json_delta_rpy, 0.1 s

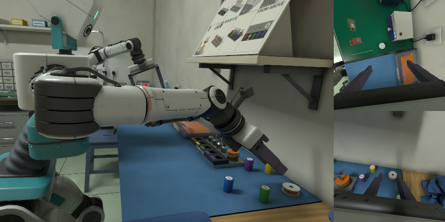R 579 -488 76, 76 -11 -65, -14 -99 0, 51. L 465 222 169, 37 -5 -93, 92 -13 37, 128. Base. Camera 111 -880 326, 37 91 -21, 93 -37 4

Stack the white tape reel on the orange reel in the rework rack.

{"right": {"position": {"x": 9.1, "y": -6.6, "z": -10.0}}}
